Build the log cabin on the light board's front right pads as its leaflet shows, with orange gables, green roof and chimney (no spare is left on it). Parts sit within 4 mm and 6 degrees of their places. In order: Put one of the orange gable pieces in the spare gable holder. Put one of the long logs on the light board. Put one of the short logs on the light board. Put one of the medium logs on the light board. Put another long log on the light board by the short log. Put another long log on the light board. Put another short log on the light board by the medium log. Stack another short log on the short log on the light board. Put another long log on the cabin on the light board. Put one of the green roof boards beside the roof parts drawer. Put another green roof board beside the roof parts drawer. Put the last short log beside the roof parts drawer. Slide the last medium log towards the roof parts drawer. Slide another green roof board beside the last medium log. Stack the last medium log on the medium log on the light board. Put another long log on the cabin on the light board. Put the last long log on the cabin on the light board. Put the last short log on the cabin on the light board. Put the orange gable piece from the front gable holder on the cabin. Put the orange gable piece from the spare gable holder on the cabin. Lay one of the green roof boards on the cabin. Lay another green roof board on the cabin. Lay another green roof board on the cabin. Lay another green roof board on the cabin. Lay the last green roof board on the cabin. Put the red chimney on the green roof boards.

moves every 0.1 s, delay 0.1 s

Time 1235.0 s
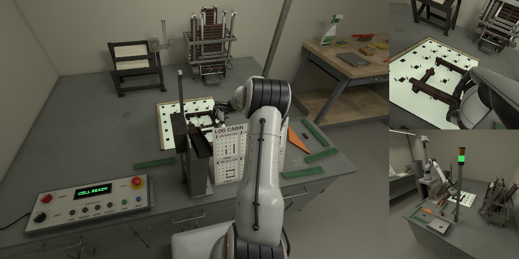C547 R532698436479595478478517596001t525550654i526581657m509564589r486560579l469559572e544573336 E488547

R500500499501500500500
R499500499
R499505499504501502500
R498510499506501504500
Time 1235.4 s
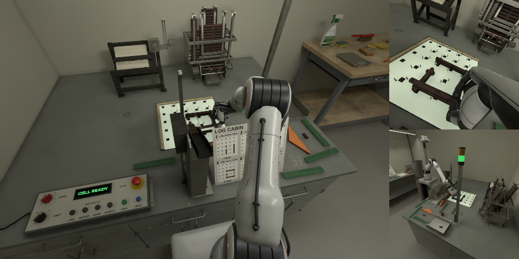C547 R531699436478595480479516596001t525550654i526581657m509564589r486560579l469559572e544573336 E488547

R500513498504501503500
R500513499
R500511499501500501500
R500508499
